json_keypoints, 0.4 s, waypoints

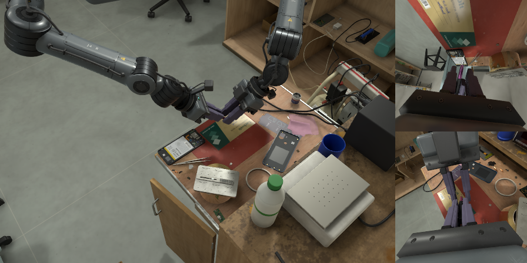R 513 175 889, 2 71 -70, 100 -3 0, 11. L 515 205 871, -2 -67 -74, 100 -3 0, 24. Camera 1135 -69 1696, -57 17 -80, 29 96 -1
{"right": {"points": [510.2, 89.3, 973.4, 497.3, 175.1, 889.0, 528.6, 174.1, 889.0]}, "left": {"points": [517.0, 286.0, 960.4, 536.7, 204.8, 871.5, 492.9, 206.1, 871.4]}}

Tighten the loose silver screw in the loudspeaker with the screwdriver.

{"right": {"points": [511.2, 87.2, 974.6, 504.0, 171.0, 888.4, 524.0, 170.7, 888.8]}, "left": {"points": [517.3, 305.4, 982.1, 537.1, 224.2, 893.3, 493.2, 225.5, 893.2]}}
